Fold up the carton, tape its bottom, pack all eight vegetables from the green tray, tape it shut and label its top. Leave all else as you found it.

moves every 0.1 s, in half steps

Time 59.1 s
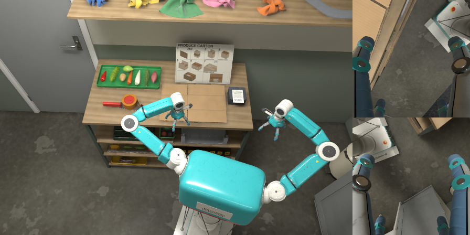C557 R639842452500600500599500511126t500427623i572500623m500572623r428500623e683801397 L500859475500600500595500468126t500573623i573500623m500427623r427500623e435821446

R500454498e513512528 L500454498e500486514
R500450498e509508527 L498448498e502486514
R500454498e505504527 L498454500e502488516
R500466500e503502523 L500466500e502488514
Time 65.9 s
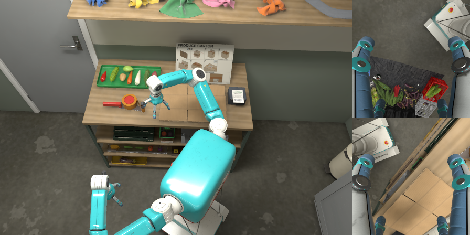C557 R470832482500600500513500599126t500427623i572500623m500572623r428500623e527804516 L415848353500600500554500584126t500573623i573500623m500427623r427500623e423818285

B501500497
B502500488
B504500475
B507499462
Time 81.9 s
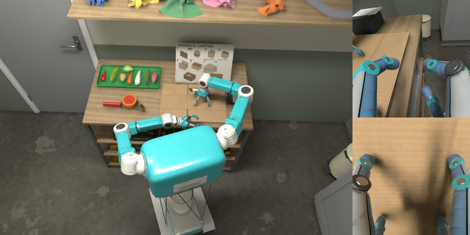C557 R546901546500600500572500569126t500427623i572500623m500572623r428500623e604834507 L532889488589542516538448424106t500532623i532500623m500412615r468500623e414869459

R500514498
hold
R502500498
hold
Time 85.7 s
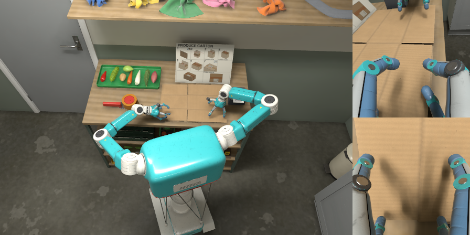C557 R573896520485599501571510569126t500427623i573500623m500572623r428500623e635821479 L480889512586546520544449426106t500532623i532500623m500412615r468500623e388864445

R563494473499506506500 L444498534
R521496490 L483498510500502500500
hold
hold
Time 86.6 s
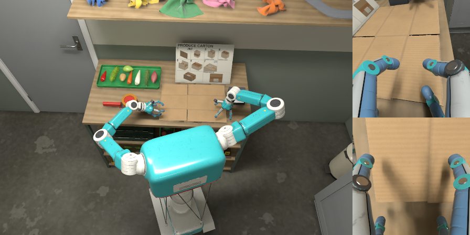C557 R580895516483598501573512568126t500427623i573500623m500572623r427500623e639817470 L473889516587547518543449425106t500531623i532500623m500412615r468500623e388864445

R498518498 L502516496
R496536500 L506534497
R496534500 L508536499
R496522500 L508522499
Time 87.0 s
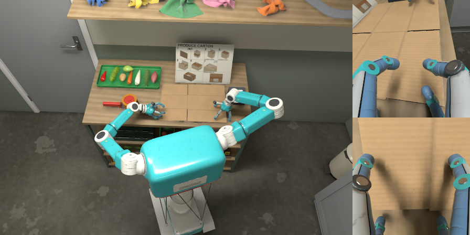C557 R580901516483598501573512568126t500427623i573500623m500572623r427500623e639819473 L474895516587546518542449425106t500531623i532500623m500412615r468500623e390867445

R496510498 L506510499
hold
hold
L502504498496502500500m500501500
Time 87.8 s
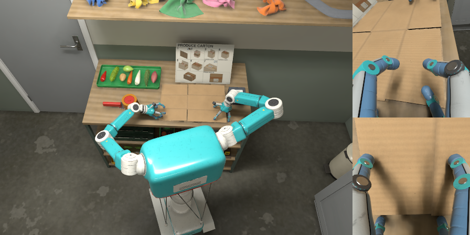C557 R578903516483598501573512568126t500427623i573500623m500572623r427500623e638820474 L475895516586547519544451424107t500531623i532500623m500411614r468500623e390867445

R486498500 L519506496m500503502
Lm500505503
L504506496
hold
Lm500507504
Lm500509505
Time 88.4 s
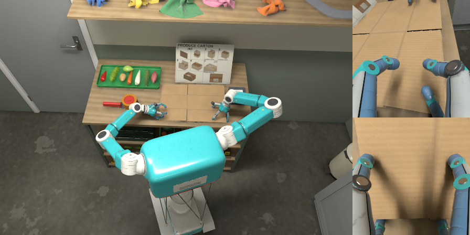C557 R577903516483598501573512567126t500427623i573500623m500573623r427500623e638821475 L477895516586547519544452424108t500531623i532500623m500410613r468500623e391867446

Lm500510506
R500500500 Lm500510506
Lm500507505
Lm500504503
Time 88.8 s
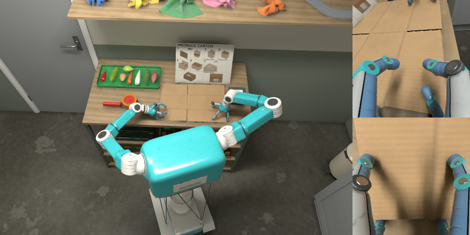C557 R577903516483598501573512567126t500427623i573500623m500573623r427500623e638821475 L477895516586547519543452424103t500532623i532500623m500415617r468500623e391868446

Lm500501501
Lm500498499
L504504496m500496497
R498498500 Lm500494496
R496498500 L504506498m500493495
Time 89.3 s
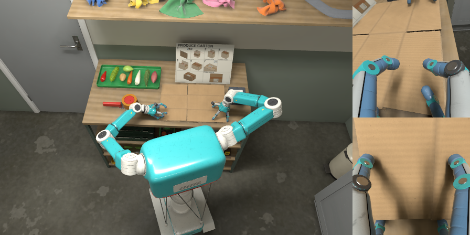C557 R577903516483598501573512567126t500427623i573500623m500573623r427500623e638821475 L477895516586547519543451424105t500532623i532500623m500413615r468500623e391868446

Rm500499501 Lm500493494
Rm500498501
Lm500496496
Rm500497501
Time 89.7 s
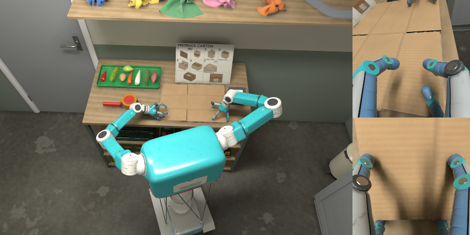C557 R576903516483599501573512567126t500427623i573500623m500574623r427500623e637822475 L478895516586547519543451424107t500532623i532500623m500411613r468500623e391868446

Rm500497501 L500506498m500497498
R496498502 L502506498m500497499
Rm500497501 L502506498m500502503
Rr501500500 Lm500505504
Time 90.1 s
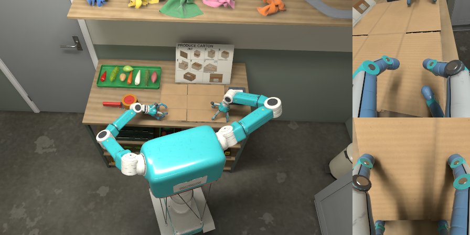C557 R576903516483599501573512567126t500427623i573500623m500574623r427500623e637822476 L478895516586547519543451424108t500532623i532500623m500410613r468500623e391868446

Lm500506505
Rm500496502 L502506498m500506504
Rm500495502 Lm500506504
R498498496r502500501 L505506493m500501500
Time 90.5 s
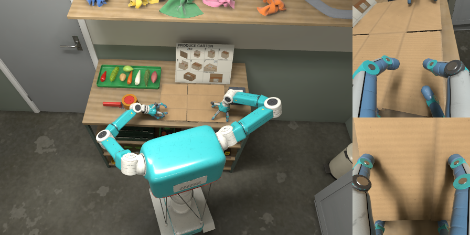C557 R576903516483599501573512567126t500427623i573500623m500574623r427500623e637822476 L478895516586547520544452424106t500532623i532500623m500412615r468500623e391867446

R497498490 L506506485m500497497
R500498482500496500500 L505506470494500497500m500494494
R503498474500494500500m500494502 L507506455494496497500m500498497
R507498477500490500500 L510506443494490499500m500502500
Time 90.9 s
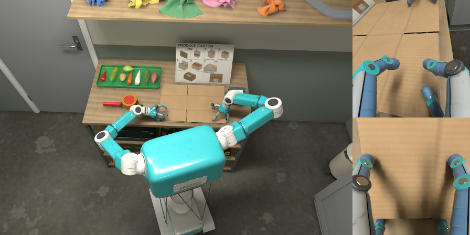C557 R576903513483599501571512569126t500427623i573500623m500572623r428500623e638821474 L479895512586547521544452424112t500532623i532500623m500406609r468500623e388867443

R510498487500486500500r499500500 L513506437494486499500m500505503
R500498500500486500500m500498501 L504504444494486497500
R483498508500488500500m500499501e490506519 L489504456494488495500
R464496512500490500500 L471504475494490497500
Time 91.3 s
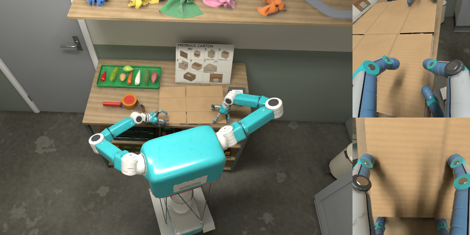C557 R576903512483599499565512575126t500427623i573500623m500572623r427500623e638820475 L479895501584547529551452429108t500531623i532500623m500410612r468500623e381865437

R451496510 L457504489m500502501
R449496508 L454504497494498497500m500501500e481498472
R461496504500496500500 L462504498
R474496501m500494502 L478504496
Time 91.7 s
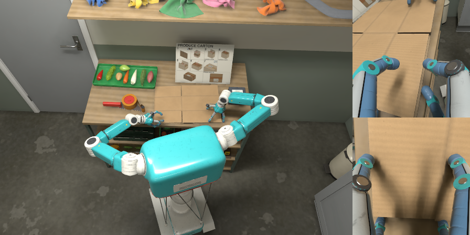C557 R567903514483599498563512577126t500427623i573500623m500575623r427500623e634824481 L471896500583547531553451431105t500531623i532500623m500413613r468500623e377864432

L490504497
Rm500493502
Lm500499500
hold
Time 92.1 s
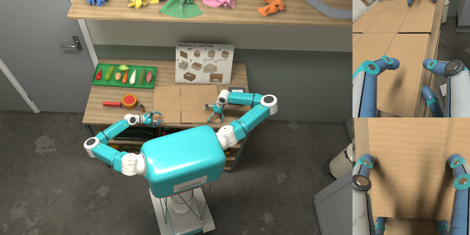C557 R566903514483599498563512577126t500427623i573500623m500574622r427500623e634824482 L469896500583547531553451431104t500532623i532500623m500414613r468500623e376864431

R495496506502504502500m500493503 L496500496496504500500
R496496514500512502500m500492503 L489496493496514500500
R496496516500512500500 L487492494496516498500
R497496510502506500500
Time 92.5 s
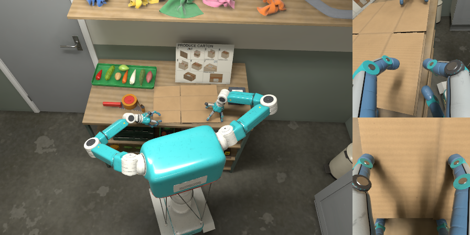C557 R566903516483599499568512572126t500427623i573500623m500570624r427500623e633825483 L468895499585547524548450428105t500532623i532500623m500413613r468500623e376865431

Rm500496501
R500498500m500498501
hold
Rm500500501
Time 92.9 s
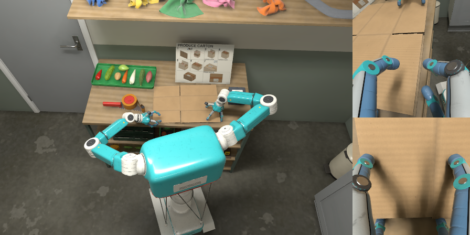C557 R566903517483599500569512571126t500427623i573500623m500569624r427500623e633825483 L467895499585547523547450428106t500532623i532500623m500413613r468500623e377865431

Rm500501500
hold
L498498500
Rm500500499
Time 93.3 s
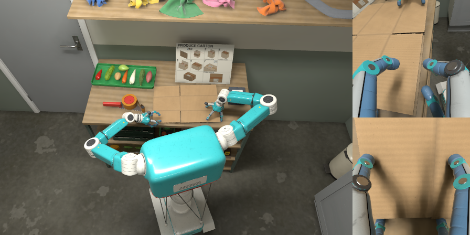C557 R566903517483599500569512572126t500427623i573500623m500571624r427500623e633825483 L467895500585547523547450428106t500532623i532500623m500413613r468500623e377865431

Rm500501499
hold
hold
Rm500501500 L506496499
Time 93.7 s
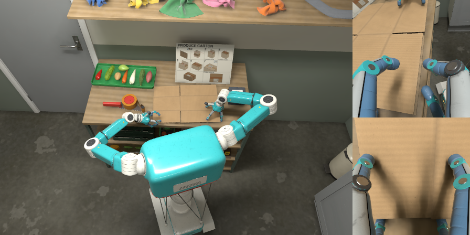C557 R566903517483598500569512572126t500427623i573500623m500572623r427500623e633825483 L467895500585547523547450428106t500532623i532500623m500413613r468500623e377865431

R498498498 L510496499
L508498499
Lm500501500
Lm500503501
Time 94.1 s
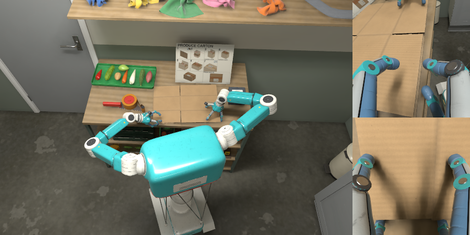C557 R566903517483599500569512572126t500427623i573500623m500574623r427500623e633825483 L468895500585547523547450428107t500532623i532500623m500411612r468500623e377865431

hold
Lm500503501
L504498498
Rm500498501 L506498497
hold
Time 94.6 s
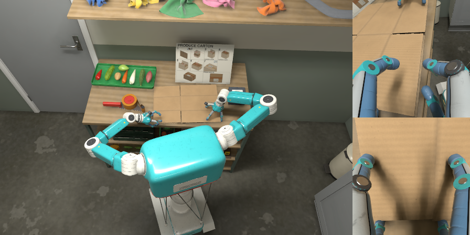C557 R566903517483599500569512572126t500427623i573500623m500574623r426500623e633825483 L469895500585547523548450428104t500532623i532500623m500414613r468500623e377865431

Rm500497501r501500500 L504496498
hold
Rm500496501r502500500
L504498498
L506498499
L508498499
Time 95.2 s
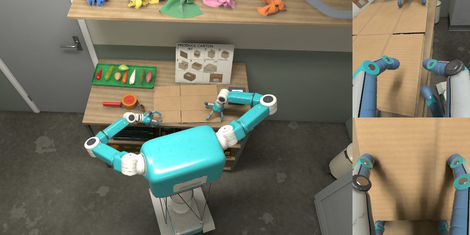C557 R566903517483599500569512572126t500427623i573500623m500574622r427500622e633825483 L469895500585547524548450428104t500532623i532500623m500414613r468500623e377864431

Rm500496502
Rr502500501
Rm500495502
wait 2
R504496498m500495502 L511498495
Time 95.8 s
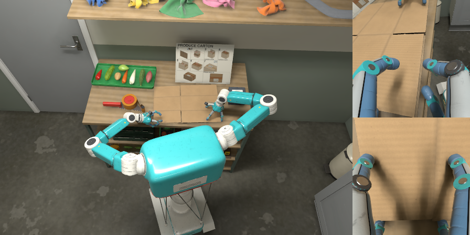C557 R566903517483599500569512572126t500427623i573500623m500574623r427500623e633825483 L469895500585547524548450428104t500532623i532500623m500414613r468500623e377864432

R510496497 L517498492
R517498494500496500500m500495502r502500501 L526500483498500498500
R519498490500494500500m500495502 L531500471498496498500
R515496488500492502500 L531500461500494500500
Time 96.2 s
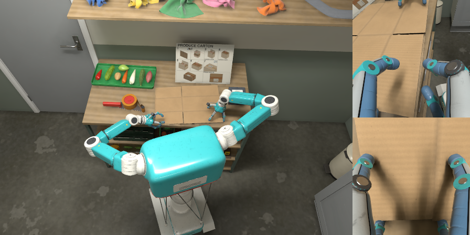C557 R570903515483599500567512573126t500427623i573500623m500573623r427500623e635824480 L474895496584547527550450429104t500532623i532500623m500414613r468500623e377863432

R512496487500490502500r502500501 L525500457500494500500
R505498491500492500500 L518500462498494498500
R501498494500494500500m500494502 L511500473
L508498485498498498500
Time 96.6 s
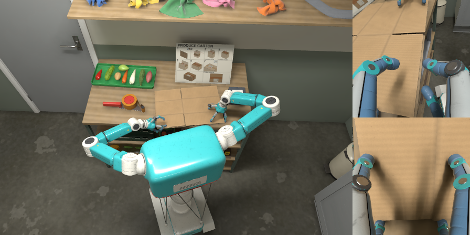C557 R571903514483599499563512577126t500427623i573500623m500573623r427500623e636823479 L476895489583548530553451431104t500532623i532500623m500414613r468500623e374860430

L507500493498500498500
hold
Rm500495502r502500501 L504500496
R496498498 L502500496
R490498497 L496500498
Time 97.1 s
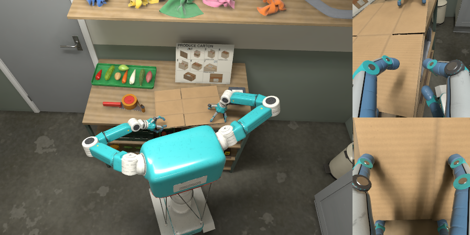C557 R571903514483599499563512577126t500427623i573500623m500573623r427500623e636823479 L476895489583547531554451432104t500532623i532500623m500414613r468500623e374860430

R482498498 L488500497
R476496499 L484500498
R476496499m500494503 L484500498
L490500499
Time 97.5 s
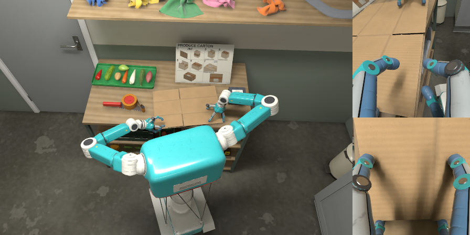C557 R568903514483599499563512577126t500427623i573500623m500573623r427500623e634824481 L473895489583547530554450432103t500532623i532500623m500415614r468500623e373860428

L498500498
Rr503500501
hold
Rm500494502r503500501 L500500498
R506494501 L492498497
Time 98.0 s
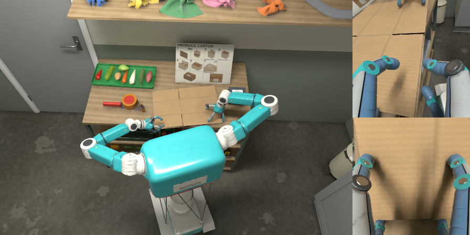C557 R567903514483599499563512577126t500427623i573500623m500572624r428500623e634824481 L472894489583547530553450432103t500532623i532500623m500415614r468500623e372860427

R518492504500498500500 L484496496e493494489
R516494502500498500500m500496501r501500500 L486496496
Rm500502499r498500500
Rm500505498r498500499
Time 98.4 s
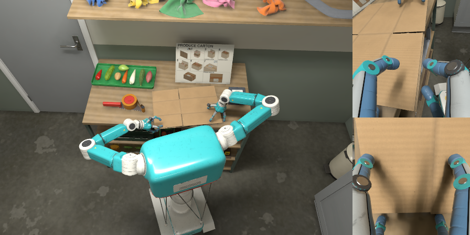C557 R570902515483599499562512577126t500427623i573500623m500568625r428500624e635823480 L470894489583547530553450432102t500532623i532500623m500416614r468500623e371859425

hold
R500496500 L500496498
R500486500e502500498 L500486498e503508492
R500470500r499500500e507494495 L500470500e508508487
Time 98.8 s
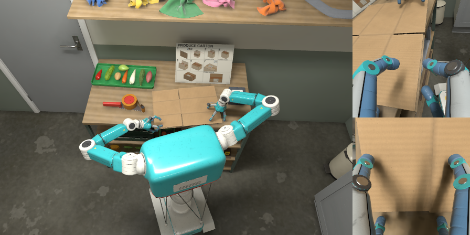C557 R569900515483599499562512577126t500427623i573500623m500572623r428500623e635823479 L470892489583547530553450432102t500532623i532500623m500416614r468500623e372860425

R500456498e507486493 L500456498e510498485
R500448498e507482493 L500450498e510490487
R500450498e507482493 L500452498e509488489
R500460498e505484494 L502458498e511488489
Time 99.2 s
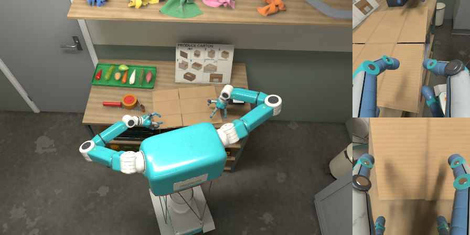C557 R569890515483599499562512577126t500427623i573500623m500572623r427500623e637819478 L470882489583547530553450432102t500532623i532500623m500416614r468500623e373858422

R502470498e504488498 L500470500e513490487
Re502500498 L500486500e511502489
Le505508494
hold
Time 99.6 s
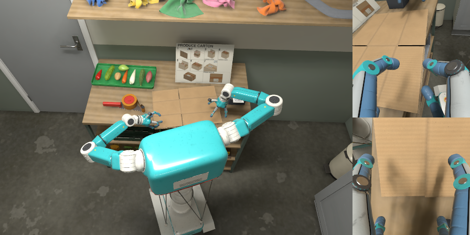C557 R570888515483599499562512577126t500427623i573500623m500572623r427500623e637818478 L470880489583547530553450432102t500532623i532500623m500416614r468500623e376858420

hold
hold
R474498513500500498500 L544496487500500498500
R448500530499500494500 L587500478
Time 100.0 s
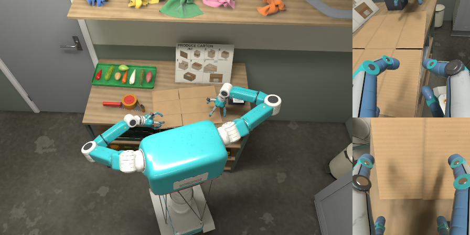C557 R566888517484599499562511577126t500427623i573500623m500572623r427500623e636820480 L476880487584546530552449432102t500531623i532500623m500416614r468500623e377858421

R433506539499500492500 L607504476500498498500
R431510540501500490500 L612508474500498498500
R429512538501500490500 L612508470e581568529
R429512538501500490500 L612510470500500498500
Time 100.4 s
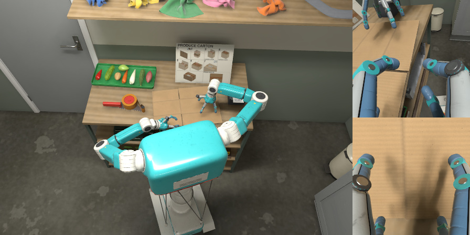C557 R551891526491600498563507577126t500427623i573500623m500572623r427500623e622832494 L500882481584545530552449432102t500531623i532500623m500416614r468500623e390869430

R429512540503500492500 L614510471500500496500
R431512540503500492500 L612510470
R431510540501500490500 L612510470502500498500
R435510537501500490500 L604508473
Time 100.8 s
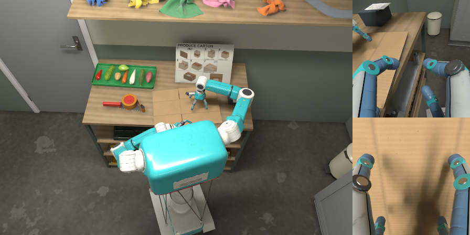C557 R536894535498600499563502577126t500427623i573500623m500572623r427500623e604837504 L524884475585543530551448431102t500531623i532500623m500416614r468500623e412882433

R459506522 L567504481
R487500507
hold
L498498500500500498500
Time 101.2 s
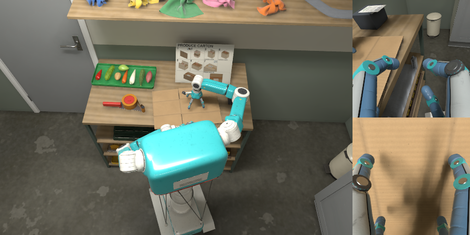C557 R533895537500600499563501577126t500427623i573500623m500572623r427500623e598838507 L529885474585543531551448431102t500531623i532500623m500416614r468500623e420885433

hold
hold
R502520498500498500500 L498506520
R502542500500496500500 L496514538
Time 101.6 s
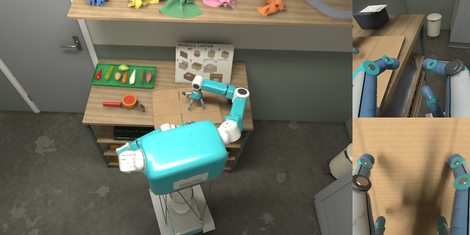C557 R533898537499600499562501578126t500427623i573500623m500572623r427500623e598839507 L529886477585542531550448431102t500531623i532500623m500416614r468500623e419884433

R502546500 L495518542
R500536500 L496520534
R500518498 L498526518
Ri500500501 L499530506
